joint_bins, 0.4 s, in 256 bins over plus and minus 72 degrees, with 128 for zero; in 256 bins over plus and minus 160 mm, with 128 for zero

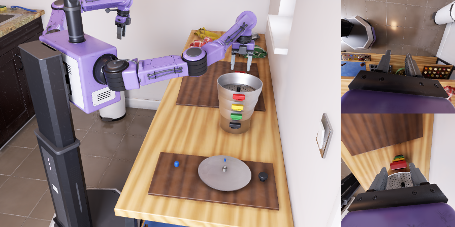R joints 100 43 96 51 40 131 -75, 625 -406 250, 1 1 -100, 58 -82 0, 60. L joints 118 57 70 90 -34 -129 16, 519 362 233, -8 15 -98, 87 50 1, 40. Torso joints 734. Base. Camera -589 -1227 871, 59 62 -52, 73 -69 0

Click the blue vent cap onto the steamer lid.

133 157 130 170 121 147 141 88 128 128 128 128 128 128 128 109 128 128 128 128
